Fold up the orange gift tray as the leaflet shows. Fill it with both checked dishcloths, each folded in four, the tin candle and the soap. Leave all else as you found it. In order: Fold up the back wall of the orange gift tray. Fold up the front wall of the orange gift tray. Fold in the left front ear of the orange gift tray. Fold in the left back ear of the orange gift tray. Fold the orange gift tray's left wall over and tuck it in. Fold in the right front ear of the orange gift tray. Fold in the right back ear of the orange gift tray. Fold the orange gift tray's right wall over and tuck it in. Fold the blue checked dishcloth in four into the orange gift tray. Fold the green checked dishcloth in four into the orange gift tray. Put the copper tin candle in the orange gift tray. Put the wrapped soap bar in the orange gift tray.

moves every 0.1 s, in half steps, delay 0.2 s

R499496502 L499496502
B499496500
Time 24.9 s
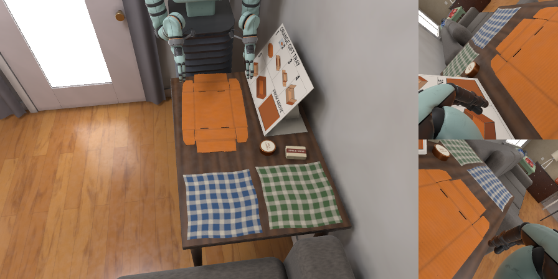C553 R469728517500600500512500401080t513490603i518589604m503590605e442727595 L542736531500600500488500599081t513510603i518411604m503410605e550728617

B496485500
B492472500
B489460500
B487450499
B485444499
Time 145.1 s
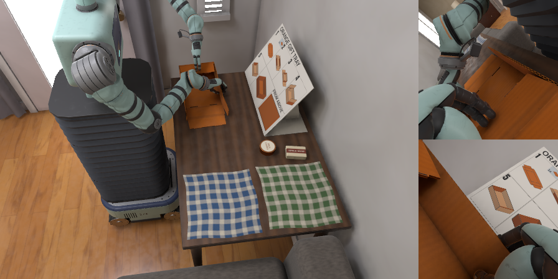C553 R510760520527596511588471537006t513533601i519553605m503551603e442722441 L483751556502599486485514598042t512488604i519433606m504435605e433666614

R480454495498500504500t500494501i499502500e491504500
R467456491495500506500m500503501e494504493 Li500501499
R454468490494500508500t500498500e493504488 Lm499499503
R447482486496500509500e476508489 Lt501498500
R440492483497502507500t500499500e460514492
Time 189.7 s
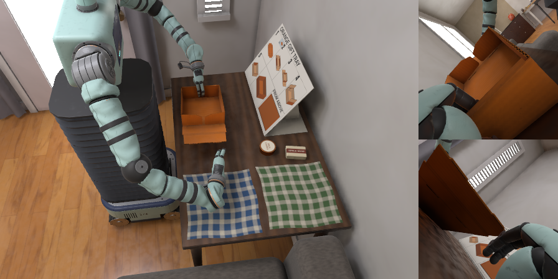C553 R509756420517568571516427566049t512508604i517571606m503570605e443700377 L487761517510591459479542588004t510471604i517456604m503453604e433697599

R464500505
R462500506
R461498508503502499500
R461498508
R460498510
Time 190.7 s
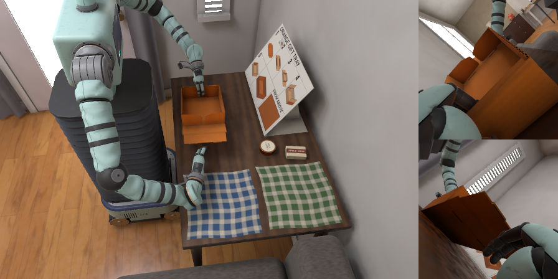C553 R490757424519566572516425564049t512508604i517571606m503570605e425699370 L487761517510591459479542588004t510471604i517456604m502454604e433697599

R486498516503500499500 L501500498508500502500
R493498510 L499500497511502501500t509473488i499519489m502514492
L499500497512502503500
R498496504 L499500497512500503500
R498496504 L497500496512500503500
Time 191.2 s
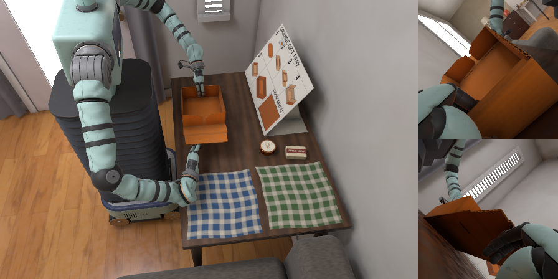C553 R485757428519565574516424563049t512508604i517571606m503570605e422700370 L487761517509593465479536591004t511471604i517456604m503454604e437693599

R498496504 L497500496514502504500i500518490m501512493
L500502496515502505500
R498496504 L500502496516502503500
L497502496516502503500t508471487i500516491m500509496
R500498504 L497502496515500505500m499508496
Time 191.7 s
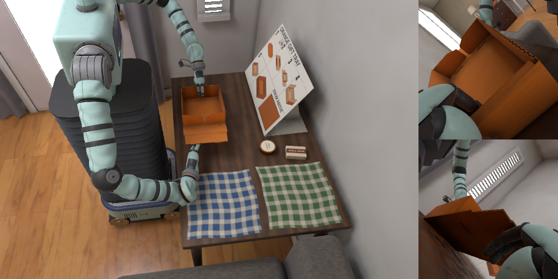C553 R485757429518565574516424563049t512508604i517571606m503570605e422700370 L487761516505597477479524595004t511472604i516457604m505455603e447684598

L498502495514500504500t508471486m499507497
R498496504503500499500 L497502496514502504500i499517490
L495502496516502503500m500508496
R499496502 L495504496516502503500
R499496502m500501500 L495504496514502504500
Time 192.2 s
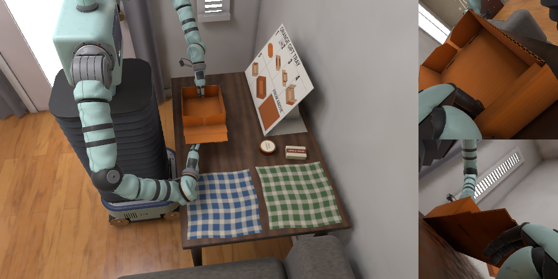C553 R485757429519564575515423562049t512508604i517571606m503570605e422701370 L487761516502600490480510597004t512473605i517458603m505455603e460671591

R498496504 L496502498514502504500t508470486m499506497
L496502500512502503500
R498496504501500498500 L496502500512500503500
L497502501510500502500
hold
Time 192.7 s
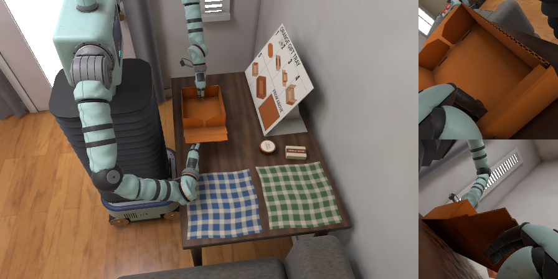C553 R485757430519563575515423562049t512508604i517571606m503570605e422701370 L487762515500600502482498598004t513473605i518458603m505456603e472657577

R497494501500500500500
hold
R499496502m501501500
hold
L497498501500500500500
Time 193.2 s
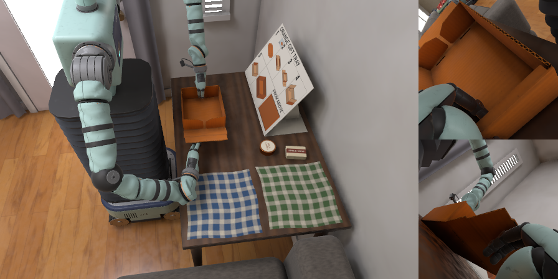C553 R485757430519563575515422561049t512508604i517571606m503570605e422701370 L487762515499600506482494598004t513473605i518458603m505455603e474654571

hold
Rm500502500
hold
Lt508471487i499516491m499506498
L497500501t507474489i499513493m499505498
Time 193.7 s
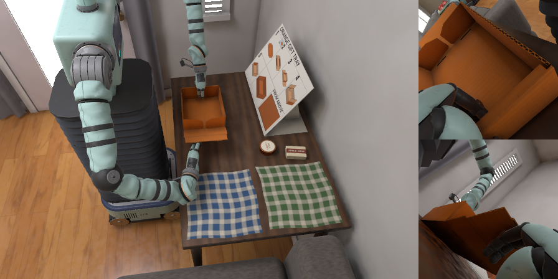C553 R485757430519563575515422561050t512508604i517571606m504571605e422701370 L487762515500600505482495598004t513473605i518458603m505455603e474654572

Rm499501500 L498502504500500500500t506479492i499510495m499504499
L498502504497500501500t503491497i500505498m500502499
Rm499500500 L498502504497498501500t500501500i501500500m501500500
L498500504496498498500i501499500m501499500
L498500504495500497500
L498498504494500499500t501500500m500499500e475532539
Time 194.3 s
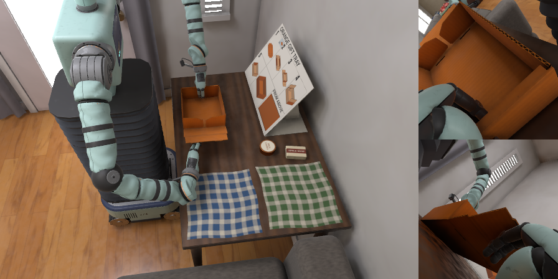C553 R485757430519563575515422561050t512508604i517571606m503572605e422701370 L487762515499600503482497598006t512474605i517457603m504455603e471658577

Rm501500500 L497494505494500499500t501501500i500499500m500498500e478526534
Rm501499500 L497492505494500499500t501503500i501493501m500493501e477524531
L497492505493498497500t500500499i501493501m499495501e477522531
L497486505493498497500t500503499i501489501m499492501e478516529
L498480508492498498500t500499500i500495501m499497501e480506528
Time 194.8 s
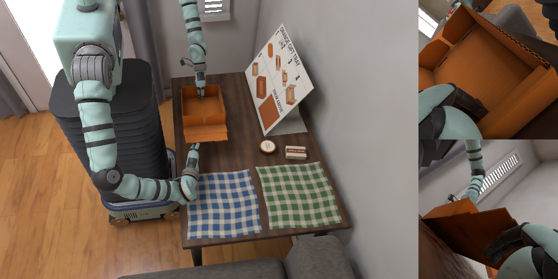C553 R485757430519563575515422561050t512508604i517571606m503571605e422701370 L487761516500600498481502598012t513477605i517454604m505452604e466663585

L498474510492496498500t500504500i500492501m499493501e478502529
L496470509492496498500t500501500i499497500m499497500
L496468509492496498500t500506500i500493500m500493500
L497466505494494499500t500501500i500499500m500499500
L499460502496492498500t500506500i500494500m500494500
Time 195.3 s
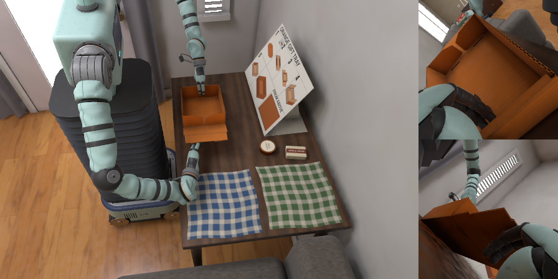C553 R485757430519563575515422561049t512508604i517571606m504570605e422701370 L487756518502600491479510597024t513479604i518442605m504443605e460664593

L498458499496492498500t500502500i500499500m500498500
L497464492497492501500t500507500i500493500m500493500
L497474492499490502500t500501500i500499500m500498500
L499482484502486501500t500506500i500494500m500494500
L501488474506484501500t500501500i500499500m500499500e544446424
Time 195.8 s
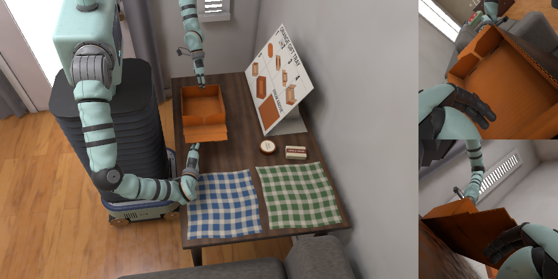C553 R485757430519563575515422561049t512508604i517571606m504570605e422701370 L488746518504599487472514595035t513484604i518437605m504437605e463652592

L503492466508484502500t500507500i500493500m500494500
L502496463507484503500t500501500i500499500m500499500
L501498461505486503500t500506500i500494500m500494500e522488438
L501504461505488503500t500501500i500499500m500499500e517496449
L502508463505488503500t500507500i500494500m500494500e516502441
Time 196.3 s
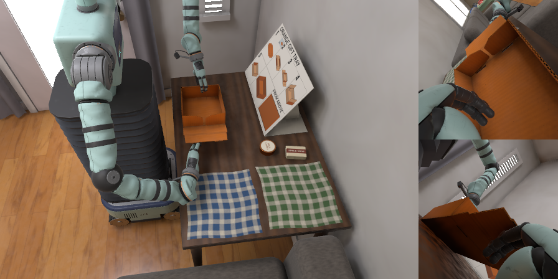C553 R485757430519563575515422561049t512508604i517571606m504570605e422701370 L488744511504600491458509590047t513490604i518431605m503431605e473640573

L502512463505486503500t500501500i500499500m500499500e514506441
L501512465505488503500t500506500i500494500m500494500e511510448
L501516470505490503500t500501500i500499500m500499500
L500520476504492500500t500507500i500494500m500493500
L499522479503494499500t500502500i500499500m500499500e504528478
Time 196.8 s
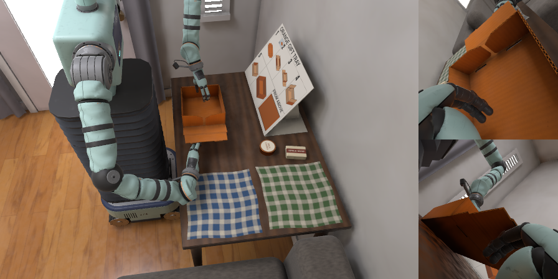C553 R485757430519563575515422561049t512508604i517571606m504570605e422701370 L489747500501600497448503585056t512495604i518426605m503427605e477641558

L500526485500494500500t500507500i500494500m500493500
L500528491t500506500i500494500m500494500
L498528495500498500500
L498528499
L497528501i500498500
